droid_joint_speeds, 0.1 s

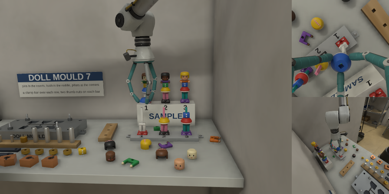R joints 48 92 -79 119 74 -63 27, 354 -520 148, 0 -1 -100, 100 7 0, 37, tips 0 -23 199, 22 13 199, -22 13 199. Torso joints 531. Base. Camera -541 -339 344, 96 -20 -20, -21 -98 -3

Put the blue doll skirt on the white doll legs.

[-0.02, -0.01, -0.01, 0.01, -0.03, 0.02, 0.03, 0.87, 0.000, 0.000, 0.000, 0.000, 0.000, 0.000, 0.000, 0.000, 0.000, 0.000, 0.000, 0.000, 0.00]
